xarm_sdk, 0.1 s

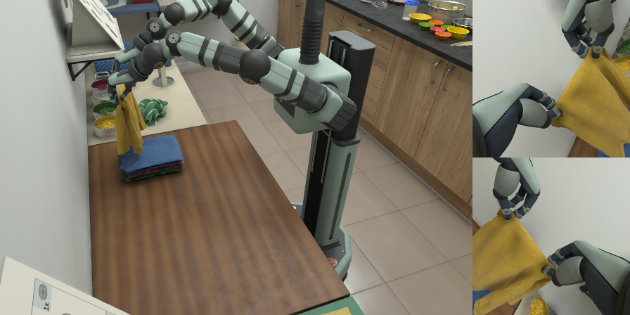R 650 -181 302, 23 5 -97, 97 6 24, 0, tips 15 39 102, 17 52 106, 4 49 105, -11 42 103. L 677 -53 299, 20 -12 -97, -89 39 -23, 0, tips 17 -37 103, 17 -49 106, 7 -47 106, -11 -40 102. Base. Camera 686 1022 835, -27 -75 -60, -94 34 0
right.set_servo_cartesian([650.0, -181.2, 302.3, 166.4, -2.1, 93.8])
right.set_gripper_position(0)
right.move_thumb(15.0, 38.6, 101.7)
right.move_index(17.2, 51.6, 106.1)
right.move_middle(3.7, 48.6, 105.3)
right.move_ring(-10.6, 42.2, 102.6)
left.set_servo_cartesian([677.4, -53.5, 299.1, -166.6, -1.8, -114.3])
left.set_gripper_position(0)
left.move_thumb(17.3, -36.6, 102.8)
left.move_index(17.5, -49.3, 106.1)
left.move_middle(7.5, -46.5, 105.7)
left.move_ring(-10.5, -40.1, 102.2)
base.move(0.0, 0.0, 0.0)

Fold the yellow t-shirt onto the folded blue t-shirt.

right.set_servo_cartesian([671.4, -173.1, 300.6, 163.5, -1.4, 95.9])
right.move_thumb(18.2, 65.4, 84.4)
right.move_index(16.3, 26.7, 94.4)
right.move_middle(4.1, 36.4, 99.0)
right.move_ring(-10.6, 42.6, 102.6)
left.set_servo_cartesian([693.7, -43.7, 297.7, -163.7, -1.1, -111.9])
left.move_thumb(17.9, -66.7, 83.4)
left.move_index(16.5, -25.5, 94.1)
left.move_middle(4.5, -34.0, 99.0)
left.move_ring(-10.5, -40.1, 102.3)
base.move(0.0, 0.2, 0.0)
